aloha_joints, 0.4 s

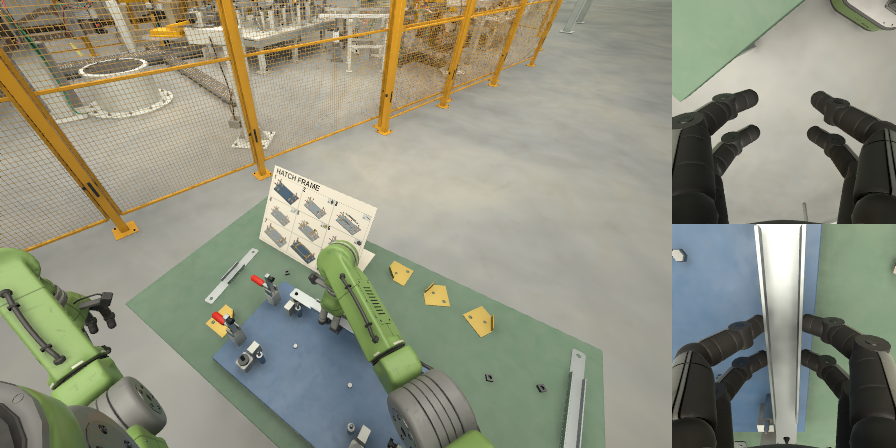R joints -29 -5 67 36 43 -123 101, 477 23 949, -2 -1 -100, 87 -50 -1, 26, tips 19 -21 145, 18 21 145, -18 21 146, -18 -21 145. L joints 54 -6 69 55 75 -165 45, 336 552 1059, 0 -1 -100, -91 -41 0, 45, tips 18 31 146, 18 -30 146, -18 -31 146, -18 31 146. Torso joints 825. Base. Camera 115 7 1675, 71 4 -70, 6 -100 0
[0.949, -0.098, 1.204, 0.955, 1.318, -2.880, 0.787, 0.36, 0.018, 0.031, 0.146, 0.018, -0.030, 0.146, -0.018, -0.031, 0.146, -0.018, 0.031, 0.146, -0.505, -0.093, 1.167, 0.634, 0.743, -2.140, 1.764, 0.21, 0.019, -0.021, 0.145, 0.018, 0.021, 0.145, -0.018, 0.021, 0.146, -0.018, -0.021, 0.145, 0.825, 0.000, 0.000, 0.000]

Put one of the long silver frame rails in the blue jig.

[0.949, -0.098, 1.204, 0.955, 1.318, -2.879, 0.786, 0.36, 0.018, 0.031, 0.146, 0.018, -0.030, 0.146, -0.018, -0.031, 0.146, -0.018, 0.031, 0.146, -0.505, -0.088, 1.138, 0.636, 0.721, -2.104, 1.743, 0.09, 0.019, -0.004, 0.138, 0.018, -0.003, 0.135, -0.018, -0.006, 0.133, -0.018, 0.005, 0.134, 0.825, 0.000, 0.000, 0.000]
